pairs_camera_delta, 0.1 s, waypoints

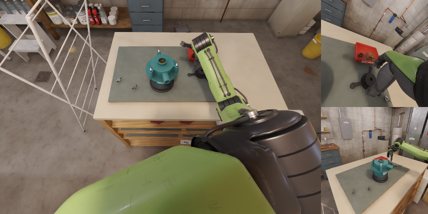R 215 -256 760, 3 43 90, 55 -76 34, 76, tips 14 1 124, 23 92 126, 7 92 126, -10 40 66. Base. Head -24 63. Camera 694, 0 -45 -89

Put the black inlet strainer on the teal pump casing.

position x=+43 y=+18 z=+60 rotation rx=-0.3 ry=+1.5 rz=+3.8 grip=+1 thumb thumb_x=+0 thumb_y=+0 thumb_z=+0 index index_x=+0 index_y=+0 index_z=+0 middle middle_x=+0 middle_y=+0 middle_z=+0 ring ring_x=+0 ring_y=+0 ring_z=-1 | base forward=+0 left=+0 turn_left=+0.0 | head pan=+0.5 tilt=-0.2
